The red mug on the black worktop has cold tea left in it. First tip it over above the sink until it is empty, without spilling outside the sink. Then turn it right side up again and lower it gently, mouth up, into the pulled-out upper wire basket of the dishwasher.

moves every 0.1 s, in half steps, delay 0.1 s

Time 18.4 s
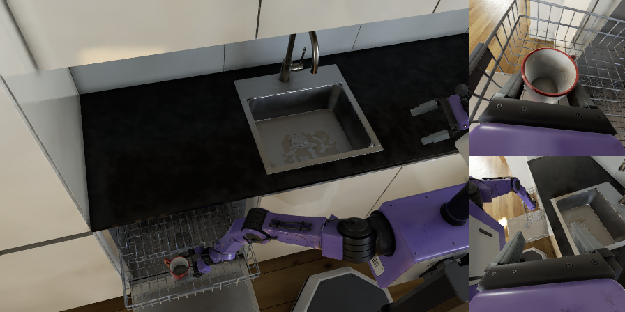C556 R640737446419559496491495599094e763731432 L455894382417552478475500597078e525786384

L502498501500500500516
hold
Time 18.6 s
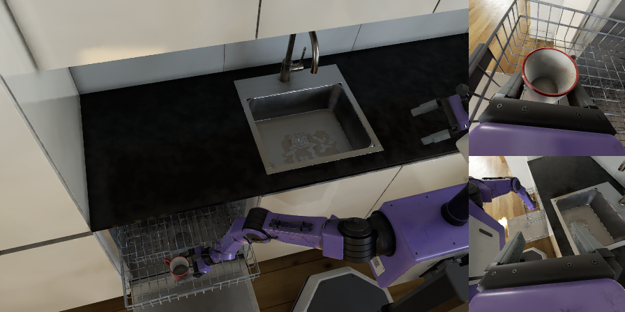C556 R640737446419559496491495599094e763731432 L455894382417552478475500597090e525786384

hold
hold
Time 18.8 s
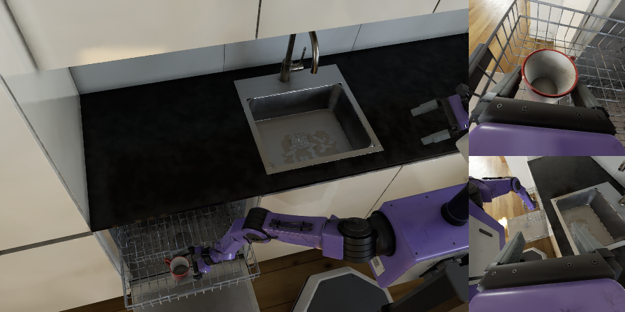C556 R640737446419559496491495599094e763731432 L455894382417552478475500597094e525786384

hold
L502494501
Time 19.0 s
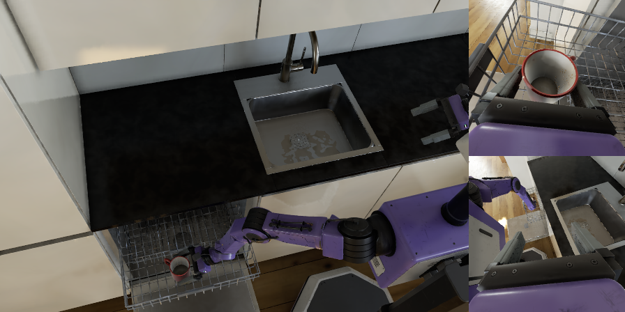C556 R640737446419559496491495599094e763731432 L455894382417552478475500597094e525786384

L506484502
L512468504
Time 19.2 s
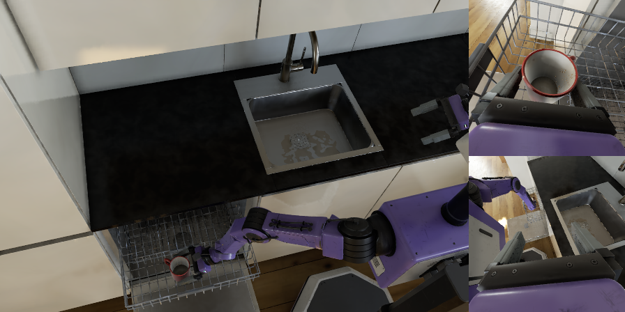C556 R640737446419559496491495599094e763731432 L455893382417552478475500597094e525785384

L520452503
L526436505
